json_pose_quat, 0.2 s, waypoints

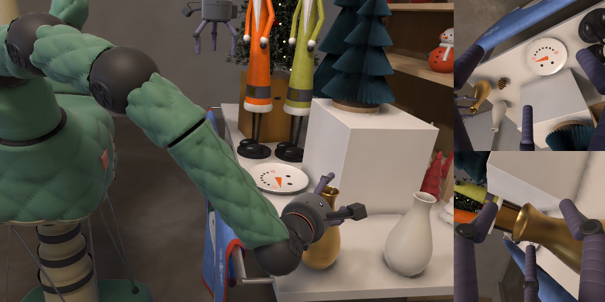R 708 -326 178, 64 77 -5, 65 -57 -50, 75. L 487 90 413, 0 0 -100, 0 100 0, 102. Camera 415 -919 538, 11 91 -40, 99 -10 5
{"right": {"position": [0.708, -0.326, 0.178], "rotation": [0.445, -0.714, -0.125, -0.526], "gripper": 0.075}, "left": {"position": [0.487, 0.090, 0.413], "rotation": [0.001, 0.000, -1.000, -0.001], "gripper": 0.102}}

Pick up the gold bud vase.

{"right": {"position": [0.708, -0.325, 0.179], "rotation": [0.442, -0.714, -0.127, -0.527], "gripper": 0.035}, "left": {"rotation": [0.000, 0.000, -1.000, 0.000]}}
